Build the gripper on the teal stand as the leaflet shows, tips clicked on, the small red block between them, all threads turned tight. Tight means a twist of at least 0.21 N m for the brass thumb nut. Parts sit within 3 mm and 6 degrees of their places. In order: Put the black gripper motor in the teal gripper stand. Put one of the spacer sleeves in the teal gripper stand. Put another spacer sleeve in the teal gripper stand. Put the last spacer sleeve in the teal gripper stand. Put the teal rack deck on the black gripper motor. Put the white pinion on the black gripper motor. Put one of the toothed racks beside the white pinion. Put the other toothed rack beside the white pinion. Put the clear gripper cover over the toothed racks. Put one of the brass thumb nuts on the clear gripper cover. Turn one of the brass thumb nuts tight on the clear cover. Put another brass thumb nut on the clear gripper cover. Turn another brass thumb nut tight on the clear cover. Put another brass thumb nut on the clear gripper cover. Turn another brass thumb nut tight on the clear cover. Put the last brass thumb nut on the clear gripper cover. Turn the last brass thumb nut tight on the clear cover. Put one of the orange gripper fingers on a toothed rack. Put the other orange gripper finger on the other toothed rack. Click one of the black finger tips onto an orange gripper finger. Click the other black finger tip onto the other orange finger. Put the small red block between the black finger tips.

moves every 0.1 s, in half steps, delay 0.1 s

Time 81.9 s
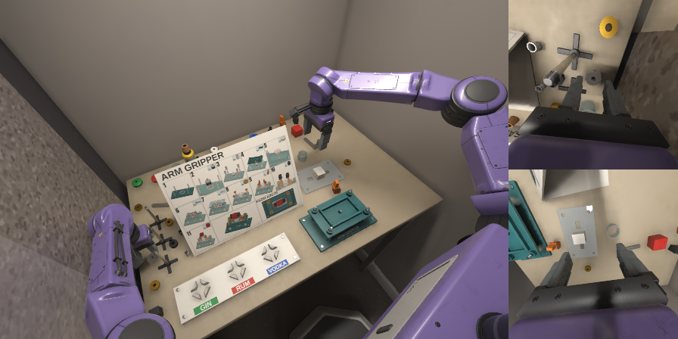C550 R543647404500600500455500589082e616584363 L403678316500600500410500456039e451601251

hold
hold
L502518499
L502538499
L502546499
L500540500
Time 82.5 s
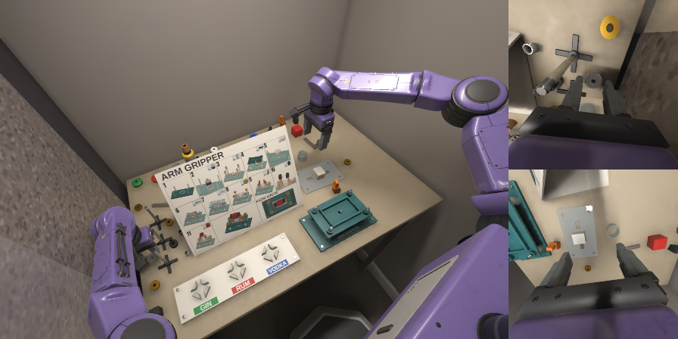C550 R543647404500600500455500589082e616584363 L403682316500600500410500456039e451602251

L500524500
hold
L499502498
L499500498500500500461
hold
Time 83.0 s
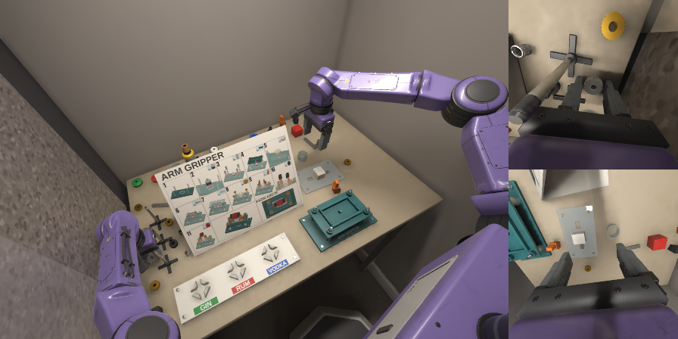C550 R543647404500600500455500589082e616584364 L403686316500600500410500456039e452605252

L500500500
hold
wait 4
L506464500500502500500
L513428502500506500500
L524390503500514500500e497438469
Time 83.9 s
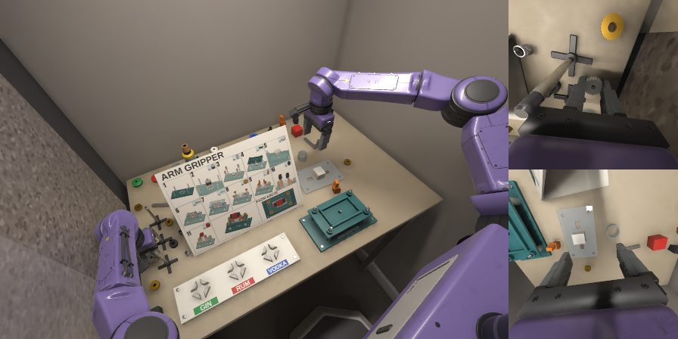C550 R543647404500600500455500589082e616584363 L404683316500600500410500456030e452604252

L539376506500524500500e498434464
L550372509500532500500
L561380513500540500500
L587418517499554498500
L615456522499572498500
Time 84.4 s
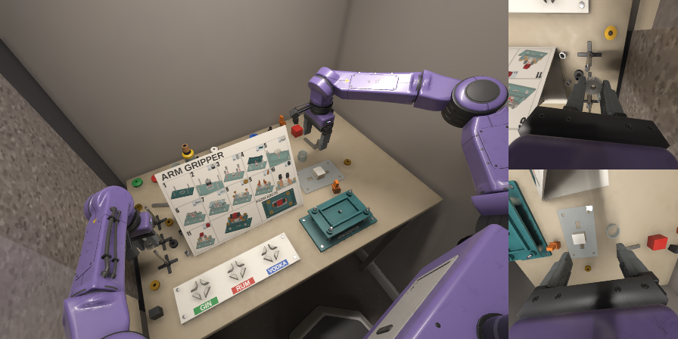C550 R543647404500600500455500589082e616584363 L413658318499600501403500476030e451590244

L633486525497584500500e503478482
L641496528500588500500e501488489
L643500527500590500500e502494499
L644502528500590500500e505494509
L644502528499590498500e509496519
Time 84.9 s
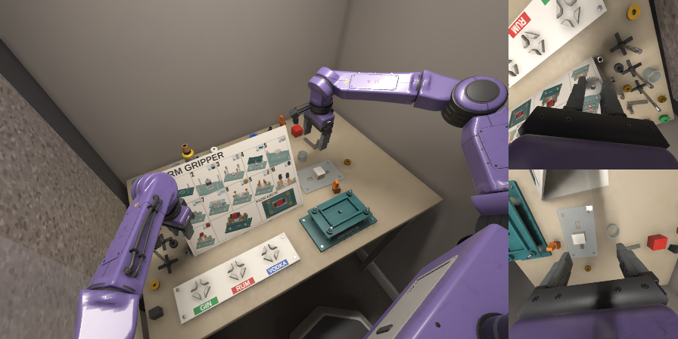C550 R543647404500600500455500589082e616584363 L441655323499600501407499535030e452584241

R500500500 L644502528499590498500e511498528
L643504527500590500500e513502536
L643504527500590500500e516504542
L643504527500590500500e519504550
L641502528500590500500e525504556
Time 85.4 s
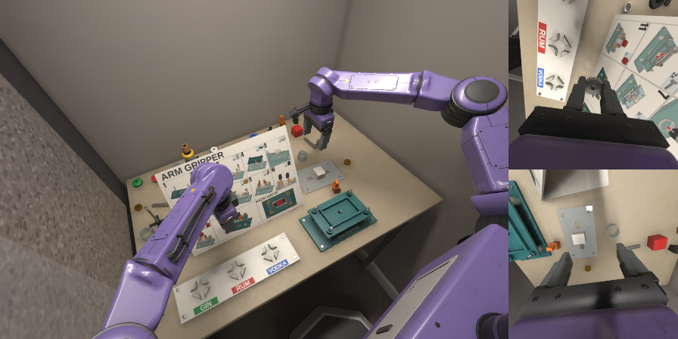C550 R543647404500600500455500589082e616584363 L471656329499600500449499586030e455584247

L641504528500590500500e528508560
L641502528502588499500e532512565
L643504527500588497500e538516568
L641502528502588499500e546520574
L640504527500588500500e552524574
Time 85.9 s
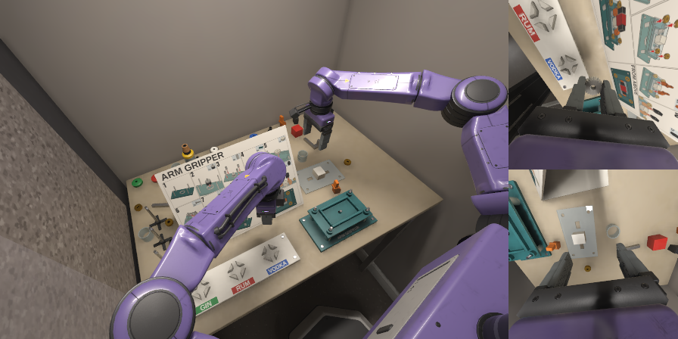C550 R543647404500600500455500589082e616584364 L501657335500600500512500599030e461585260

L640502527500588500500
L643502527500588500500
L641502528502588499500
L641504528502588499500e578536568
L637504526502586499500e586538565
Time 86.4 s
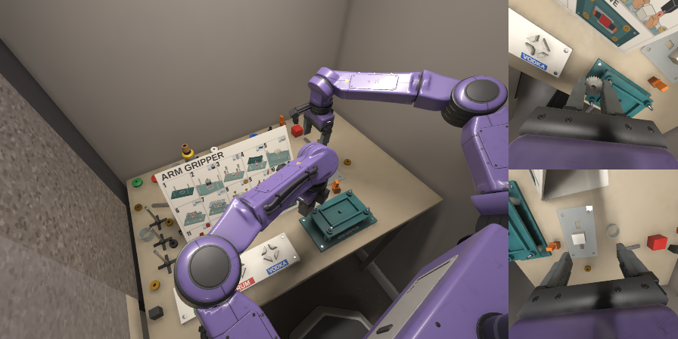C550 R543647404500600500455500589082e616584363 L531657341500600500570500571030e475590277

L626504523502580499500e583538555
L608502520502568499500e578528544
L583502516502552499500e562524531
L557500511502536499500e545518522
L531500508503522500500
